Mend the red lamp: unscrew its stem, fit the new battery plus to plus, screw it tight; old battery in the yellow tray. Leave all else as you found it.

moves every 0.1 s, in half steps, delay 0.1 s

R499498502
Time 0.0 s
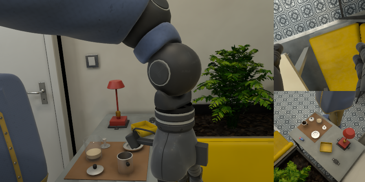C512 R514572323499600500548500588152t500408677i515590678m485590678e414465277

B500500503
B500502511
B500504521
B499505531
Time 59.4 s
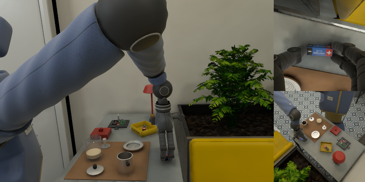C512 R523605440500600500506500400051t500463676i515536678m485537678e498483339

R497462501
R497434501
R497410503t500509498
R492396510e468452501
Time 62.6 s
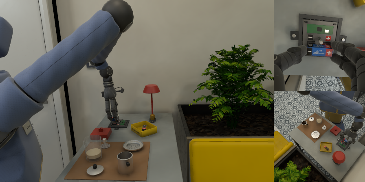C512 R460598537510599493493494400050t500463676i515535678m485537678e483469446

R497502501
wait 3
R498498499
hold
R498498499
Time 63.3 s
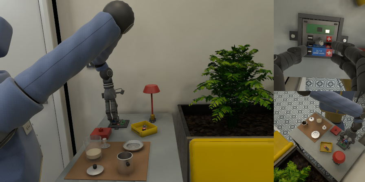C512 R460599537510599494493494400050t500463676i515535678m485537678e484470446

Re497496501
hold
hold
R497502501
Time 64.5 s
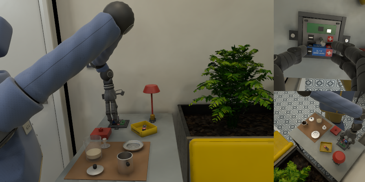C512 R460601538508600494494495400050t500463676i515535678m485537678e484471447

R501502496508500512500
R499500497506500507500
R498498499
hold
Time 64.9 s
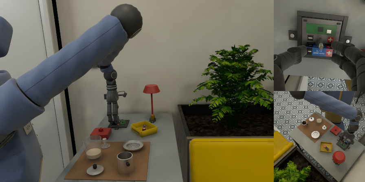C512 R460602537501600499494499400050t500463676i515535678m485537678e491475440

hold
Rt500507499i500496499m500493499
Rt500502500i500498500m500498500
Rt500499500i500501500m500501500
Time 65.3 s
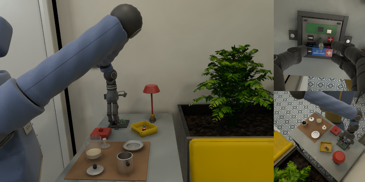C512 R460602537501600499494499400050t500463676i515535678m485537678e491475440

R497496501t500498500i500502500m500502500
R497482501502502501500t500497500i500504500m500503500
R496470500502506501500t500496500i500505500m500504500
R496472499t500496500i500505500
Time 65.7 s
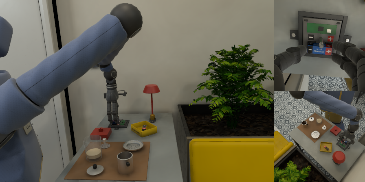C512 R460600538501600500493500400056t500460676i515538678m485539678e491474439

R498482499t500504500i500496500m500496500
R499488502t500512500i500488500m500488500
hold
R497500501t500512500i500488500m500488500
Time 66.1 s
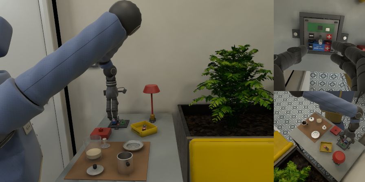C512 R460596537501600500491500400051t500463676i515536678m485537678e490472437

R497506501t500503500i500498500m500497500
R497512501t500513496i500490497m500490497
R497514501t500502500i500499500m500498500
R498516499t500511497i500492498m500492498
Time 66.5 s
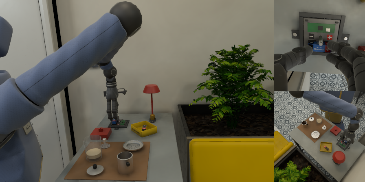C512 R460598537501600500491500400025t500477675i515524677m485524677e491473438

R498516499t500497502i500501502m500501502
R496518500t500502500i500499500m500498500
R497522503t500504499i500497500m500496500
R497524503t500502500i500498500m500497500
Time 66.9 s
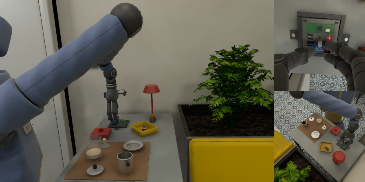C512 R460599537501600500491500400019t500480674i515521676m485522676e491474439

R497522501i500499501m500498501
R497512501t500500501
R497498501t500499501i500500501m500499501
R497482501t500492502i500506502m500506502e495488490
R496468500502500501500t500479502i500518502m500518502e492482486
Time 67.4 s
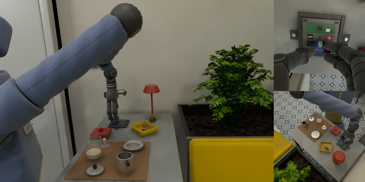C512 R460599537500600499491499400018t500480675i515521677m485522677e491475439

R496470499t500472501i500526501m500525501
Rt500478500i500522500m500521500
hold
hold
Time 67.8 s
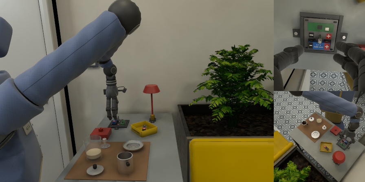C512 R460595537500600500491500400070t500453676i515545678m485545678e490472436

R497486503
R494474498t500496500i500504500m500504500
R489476479t500488500i500512500m500512500
R481486454t500485500i500515500m500515500
